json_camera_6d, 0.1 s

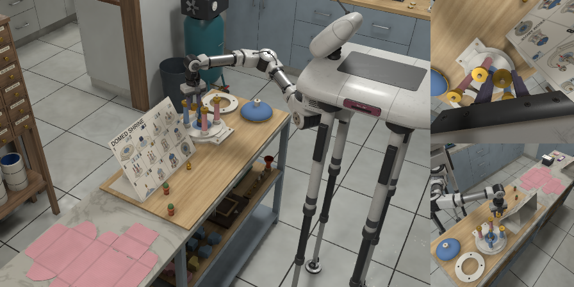R -102 -179 2282, 0 79 61, -87 30 -39, 38. Base. Camera 1477, 0 -79 -61
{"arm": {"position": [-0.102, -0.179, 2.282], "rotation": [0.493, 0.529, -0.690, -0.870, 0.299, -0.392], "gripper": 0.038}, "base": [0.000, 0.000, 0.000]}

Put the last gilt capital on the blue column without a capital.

{"arm": {"position": [-0.095, -0.225, 2.325], "rotation": [0.492, 0.532, -0.689, -0.871, 0.301, -0.389], "gripper": 0.028}, "base": [0.000, 0.000, 0.000]}
